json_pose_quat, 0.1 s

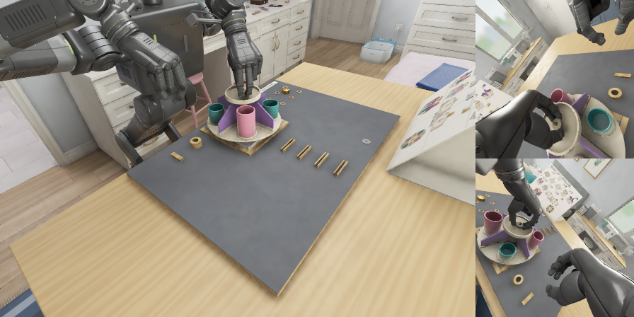R 365 -202 1075, 0 0 -100, 91 41 0, 15, tips 15 32 124, 24 62 125, 7 62 126, -10 41 66, -21 39 59. L 413 -7 1024, 2 3 -100, -86 50 0, 18, tips 14 -27 125, 24 -59 125, 5 -62 126, -10 -43 56, -22 -42 51. Base. Camera 839 -500 1341, -51 55 -66, 76 65 -5
{"right": {"position": [0.365, -0.202, 1.075], "rotation": [0.001, 0.542, 0.841, 0.002], "gripper": 0.015, "thumb": [0.015, 0.032, 0.124], "index": [0.024, 0.062, 0.125], "middle": [0.007, 0.062, 0.126], "ring": [-0.010, 0.041, 0.066], "little": [-0.021, 0.039, 0.059]}, "left": {"position": [0.413, -0.007, 1.024], "rotation": [0.015, -0.499, 0.867, 0.008], "gripper": 0.018, "thumb": [0.014, -0.027, 0.125], "index": [0.024, -0.059, 0.125], "middle": [0.005, -0.062, 0.126], "ring": [-0.010, -0.043, 0.056], "little": [-0.022, -0.042, 0.051]}, "base": [0.000, 0.000, 0.000]}

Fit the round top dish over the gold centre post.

{"right": {"gripper": 0.016, "thumb": [0.015, 0.031, 0.124], "middle": [0.007, 0.062, 0.125], "little": [-0.021, 0.040, 0.058]}, "left": {"position": [0.416, -0.006, 1.035], "rotation": [0.016, -0.499, 0.867, 0.008], "gripper": 0.021, "thumb": [0.014, -0.025, 0.124], "index": [0.024, -0.061, 0.125], "middle": [0.005, -0.064, 0.126], "ring": [-0.010, -0.042, 0.056], "little": [-0.021, -0.041, 0.052]}}
